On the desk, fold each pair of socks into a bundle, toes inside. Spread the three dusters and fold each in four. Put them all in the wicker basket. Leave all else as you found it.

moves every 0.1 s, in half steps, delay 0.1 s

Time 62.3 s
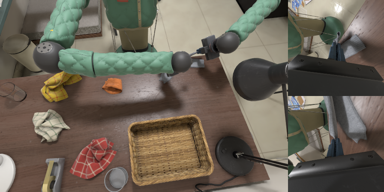C566 R526674371477583550534555424003e413614344 L579673395477583550534555424003e671622464

R508522479496500498500e518510500 L508522479496500498500e496502485
R509522477494500497500 L509522477494500497500
R511522477494500497500 L509520475494500497500
R508526481494500497500 L508524481494500497500
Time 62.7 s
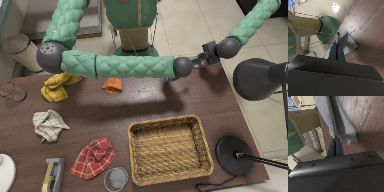C566 R529679366479585547535552422003e415616344 L581679390479585547535552422003e671623462

R506520485494500497500 L508520485494500497500
R503518488492500497500 L503516490492500497500
R501514494492500497500 L501514494492498497500
R498508500
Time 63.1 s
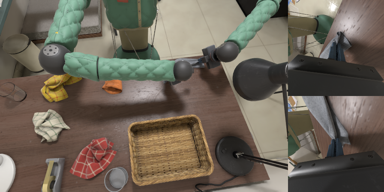C566 R530684363480588543536548420003e415617343 L582683387480588543536547420003e671624462

R498500502498500498500 L500500502498500498500
L498498502
hold
hold
